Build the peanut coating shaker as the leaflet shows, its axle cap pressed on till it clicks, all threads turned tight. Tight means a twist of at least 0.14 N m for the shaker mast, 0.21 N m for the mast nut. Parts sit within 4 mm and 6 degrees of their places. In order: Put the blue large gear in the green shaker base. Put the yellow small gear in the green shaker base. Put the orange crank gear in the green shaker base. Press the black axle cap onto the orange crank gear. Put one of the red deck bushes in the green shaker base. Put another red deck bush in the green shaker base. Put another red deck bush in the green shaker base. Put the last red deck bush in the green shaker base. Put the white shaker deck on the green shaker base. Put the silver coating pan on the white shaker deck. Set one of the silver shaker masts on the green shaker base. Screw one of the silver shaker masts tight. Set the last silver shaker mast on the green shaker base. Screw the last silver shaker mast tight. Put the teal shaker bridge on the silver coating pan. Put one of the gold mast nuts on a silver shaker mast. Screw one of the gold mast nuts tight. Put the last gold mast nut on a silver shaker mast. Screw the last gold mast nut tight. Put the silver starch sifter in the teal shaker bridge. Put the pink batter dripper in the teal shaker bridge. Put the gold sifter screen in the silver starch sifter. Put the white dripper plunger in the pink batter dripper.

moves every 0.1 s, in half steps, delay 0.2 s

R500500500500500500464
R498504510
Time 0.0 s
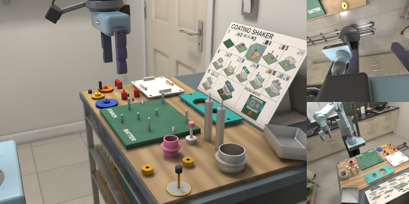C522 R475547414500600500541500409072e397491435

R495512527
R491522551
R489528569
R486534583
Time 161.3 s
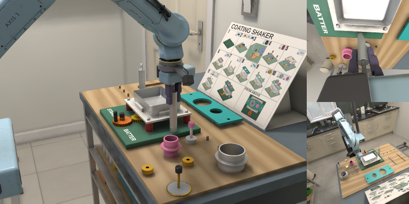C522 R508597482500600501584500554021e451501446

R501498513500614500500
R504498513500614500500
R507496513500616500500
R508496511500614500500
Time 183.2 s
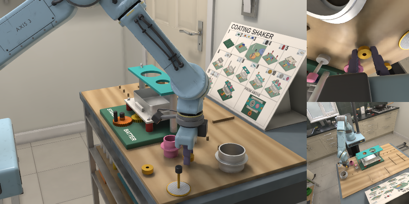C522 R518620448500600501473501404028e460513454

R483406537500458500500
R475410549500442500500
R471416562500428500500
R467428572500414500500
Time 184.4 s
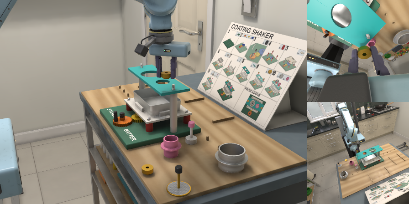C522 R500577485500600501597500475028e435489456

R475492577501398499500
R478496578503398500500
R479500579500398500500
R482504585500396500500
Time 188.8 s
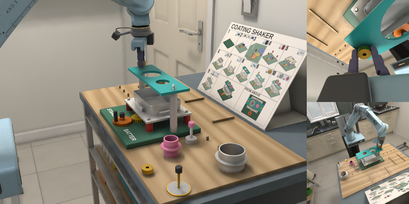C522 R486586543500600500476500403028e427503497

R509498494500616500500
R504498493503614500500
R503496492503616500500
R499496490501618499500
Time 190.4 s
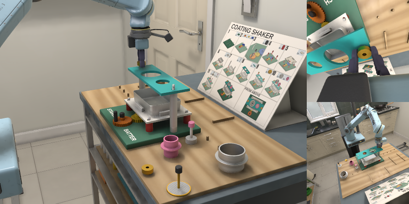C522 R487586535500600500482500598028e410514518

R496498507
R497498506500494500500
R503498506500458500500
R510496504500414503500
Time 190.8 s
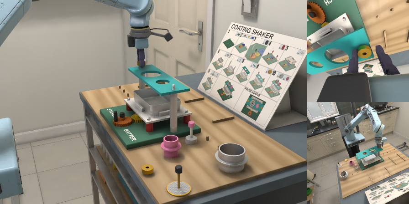C522 R487586535500600501482499598039e410514518

R514496509500388503500
R513498513500384500500
R510500516500384500500
R507500518500382500500
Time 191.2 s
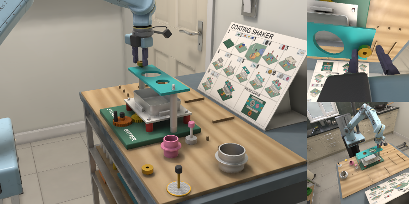C522 R489585536500600500427500569039e414510513

R504500518500382500500
R500500517499384501500
R496502516499384501500
R494502514500386500500
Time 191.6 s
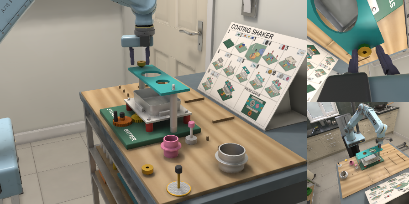C522 R490585540500600501401500488039e420507507

R490500513500384500500
R487500510499386501500
R484500507499386501500
R483500503500384500500
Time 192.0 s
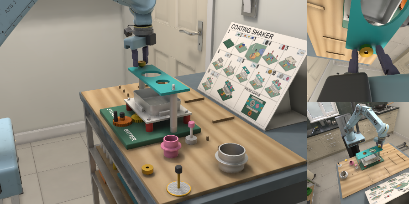C522 R488585543500600501444501417039e425505501

R483500500500384500500
R483500497500386500500
R485500493500386500500
R486502489500384500500
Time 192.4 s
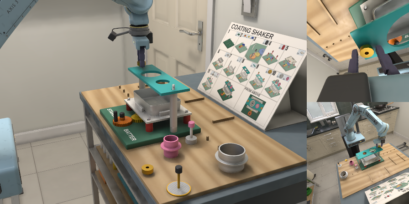C522 R484585544500600501527501404039e428502496

R489500486500384500500
R492500483500386500500
R495502483500388500500
R500502483500388500500
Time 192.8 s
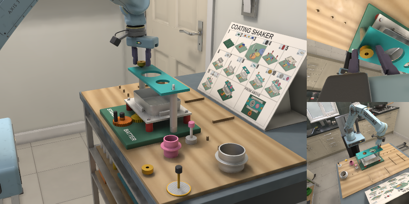C522 R481585541500600501591501458039e431500488

R503500483500392500500
R506500483500392500500
R509500486500392500500
R511502489500392500500
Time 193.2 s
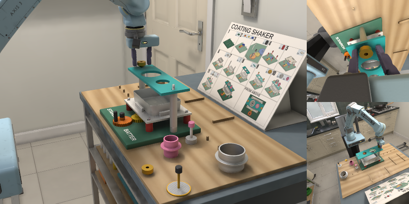C522 R481585538500600501592500539039e436499481

R513502490500394500500
R514502492500396500500
R516500496500396500500
R514500503500394500500
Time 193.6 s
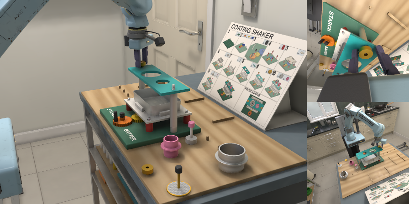C522 R484585535500600501535499594039e441500475

R513500507501404501500
R508500506501440501500
hold
hold
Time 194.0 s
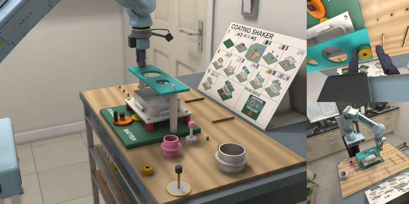C522 R487585536500600501464499593039e447504472

hold
R500500500500500500461
hold
hold
hold
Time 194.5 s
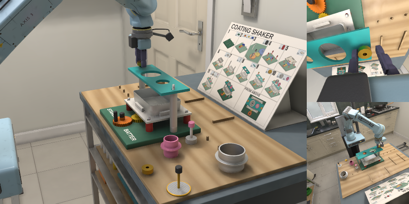C522 R487585536500600501461499592037e447505472

hold
hold
R497500500500524500500
R492500500500566500500
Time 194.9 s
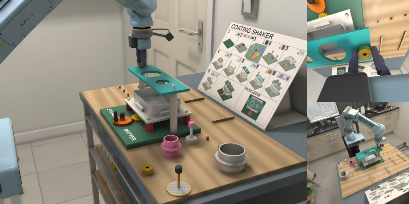C522 R487585536500600501460499592029e447505472

R487500501500596500500
R486500503500604500500
R487500504500604500500
R487500507500604500500
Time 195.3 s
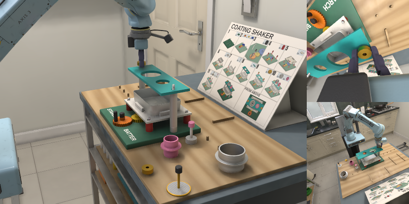C522 R485585536500600501502499600029e445502473

R490498510500606500500
R491498511500604500500
R493498513500608500500
R496498516500610500500
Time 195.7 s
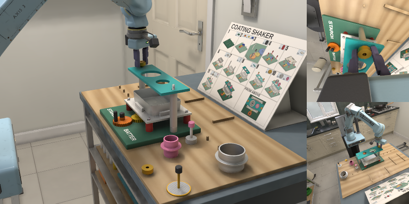C522 R483585537500600501572499569029e439500478

R498498516500610500500
R501498516500614500500
R504498516500612500500
R505496514500614500500
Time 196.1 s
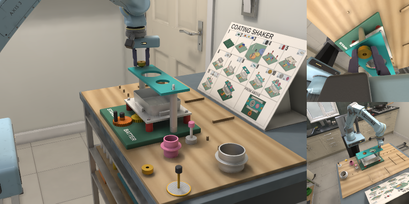C522 R482586539500600501600500495029e434499484

R508496514500614500500
R511496511501618499500
R511496509501616499500
R513496504501616499500
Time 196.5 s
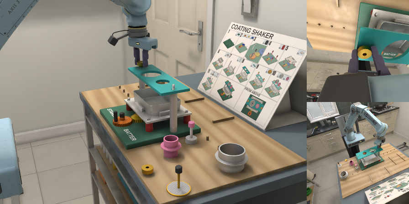C522 R483586542500600500561500421029e430501491

R513496502503616500500
R511494500503614500500
R511494497500616500500
R509494494500616500500e477514531
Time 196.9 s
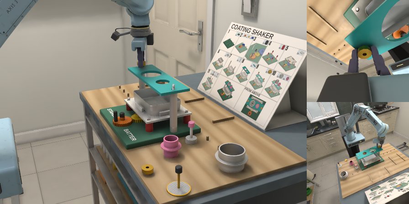C522 R486586543500600501480501402029e427503497

R506494492501616499500
R503494492501616499500
R502494490503614500500
R496494490503614500500
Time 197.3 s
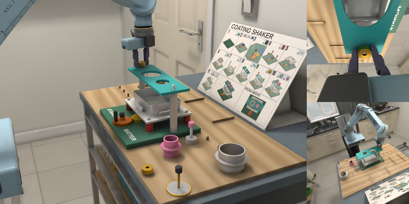C522 R489586541500600500412500452029e423506504

R493494490501614499500
R490492493501618499500
R487492493501616499500
R484492496503616500500
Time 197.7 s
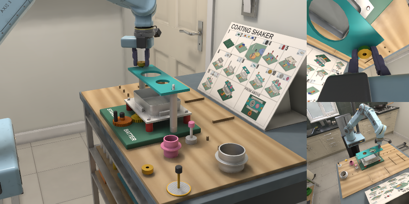C522 R489586538500600500407500536029e418509509

R483492500503614500500
R486492503501582499500
R491492506501534499500
hold
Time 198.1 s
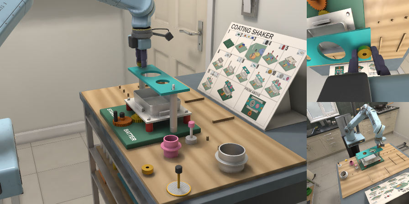C522 R487587535500600500467500594029e412513516

hold
R494492506503500500510
hold
R496492507
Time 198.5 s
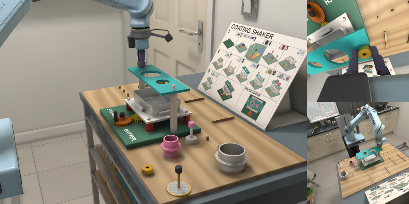C522 R487587535500600500482500598029e410514517

hold
R499500507501484501500
R506500506500440503500
R513500507499400501500
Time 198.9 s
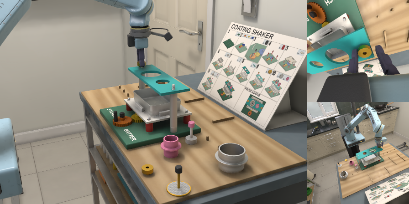C522 R487586535500600501481500598039e410513517

R517502512500384500500
R511502514501382501500
R508502517500380503500
R505502517499382501500
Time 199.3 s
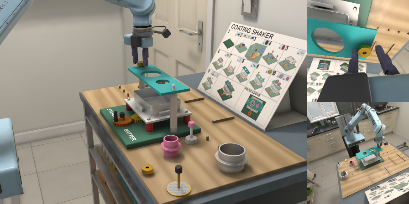C522 R489585537500600501422500563039e415510512

R503502517500384500500
R498500516500384500500
R496500516500384500500
R491500514500386500500
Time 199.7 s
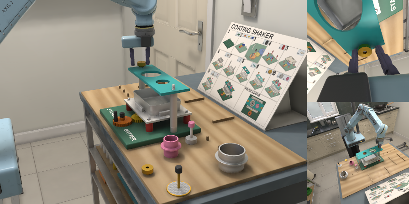C522 R490586541500600501402500480039e421507506

R489502511499386501500
R486500508499384501500
R484500507500386500500
R483500503500386500500
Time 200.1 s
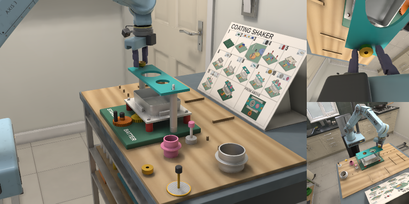C522 R488586543499600501452500412039e426505500

R483502497500386500500
R483500494500384500500
R485500490500386500500
R486500489500384500500
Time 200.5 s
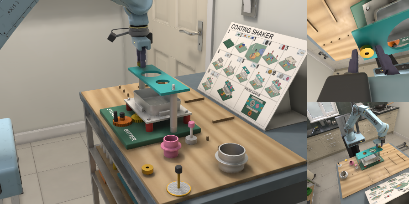C522 R484586544500600501535501406039e429502495

R492500486500386500500
R493500484500384500500
R497502483500390500500
R500502483500390500500
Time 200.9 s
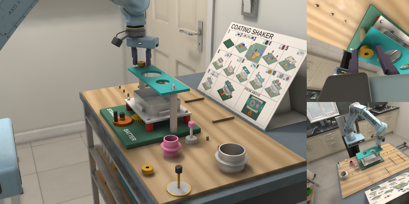C522 R481585541500600501594501467039e432500487

R503502483500390500500
R507500485500390500500
R511500486500392500500
R513502487500394500500
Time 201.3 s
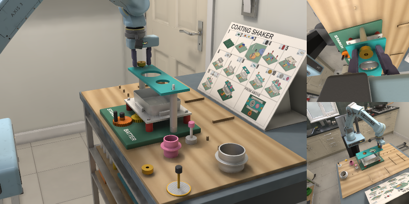C522 R481586538500600501588500547039e437499481

R513502490500396500500
R514500495500396500500
R516500499501396501500
R516502504501396501500
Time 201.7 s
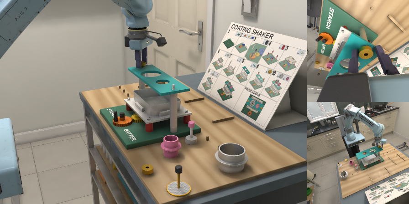C522 R484586535500600501528499596039e442501475

R511500506500416500500
R504500504500456500500
R501500501500488500500
hold
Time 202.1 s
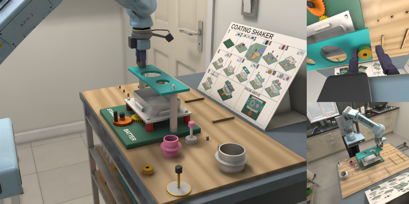C522 R487586536500600501462499593039e447505472

hold
R500500500500500500461
hold
hold
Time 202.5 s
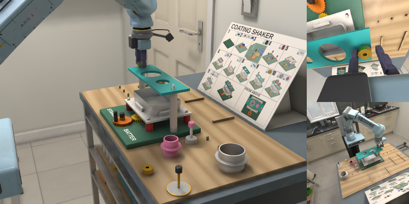C522 R487586536500600501461499592039e448505472

hold
hold
hold
R497500500500520500500
